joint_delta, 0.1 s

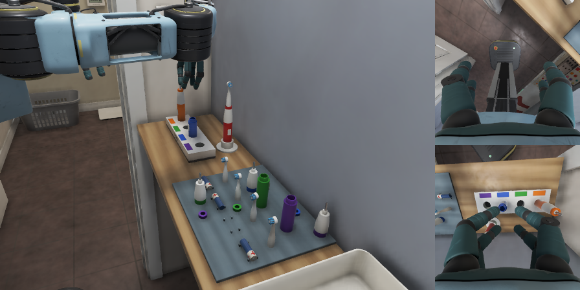R joints 89 34 -83 73 95 -99 -14, 541 -182 203, -13 7 -99, 59 81 -2, 23, tips 19 -20 131, 19 20 132, -19 19 131, -19 -19 131. L joints 101 11 -79 116 -74 97 16, 283 -35 277, 0 0 -100, 0 -100 0, 112, tips 19 66 131, 19 -66 131, -19 -66 131, -19 66 131. Torso joints 766. Base. Camera -175 -763 494, 73 48 -48, 56 -83 2

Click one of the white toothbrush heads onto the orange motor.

R471634508602523491460499t500500500i500500500m500500500r500500500 L501499501498501501500500 B500500500
